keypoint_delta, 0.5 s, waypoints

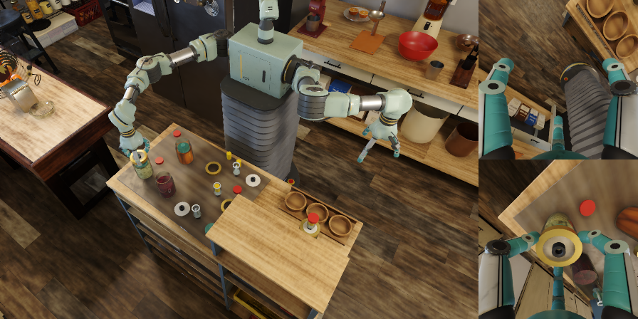R -456 1084 872, 0 100 0, 98 0 -19, 67, tips 0 -40 146, 37 21 146, -36 21 146. L 501 940 785, 0 100 0, -77 0 -64, 142, tips 0 82 147, 71 -41 147, -71 -41 147. Base. Camera 1221, -1 79 62, 100 1 0

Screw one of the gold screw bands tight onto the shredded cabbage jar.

R501504500537499539461499463t500529490i464479483m536479483 L500500500 B500500500
